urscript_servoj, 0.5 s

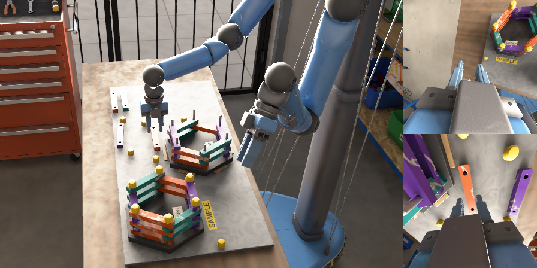R joints -22 36 48 0 -84 -68, 597 -7 939, 0 0 -100, 100 0 0, 32. L joints 41 15 132 0 -114 -45, 425 516 1219, 41 36 -84, 1 -92 -39, 32. Torso joints 836. Base. Camera 743 1385 2020, -18 -76 -62, -98 19 4
servoj([-0.3829, 0.6357, 0.8376, 0.0005, -1.4740, -1.1870]) # right
rq_move(168) # right
servoj([0.7174, 0.2668, 2.2984, 0.0017, -1.9879, -0.7903]) # left
rq_move(168) # left
set_torso([0.836])
set_base([0.000, 0.000, 0.0000])

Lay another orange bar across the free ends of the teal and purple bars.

servoj([-0.3831, 0.6813, 0.6519, 0.0006, -1.3326, -1.1865]) # right
set_base([0.000, 0.000, 0.0002])
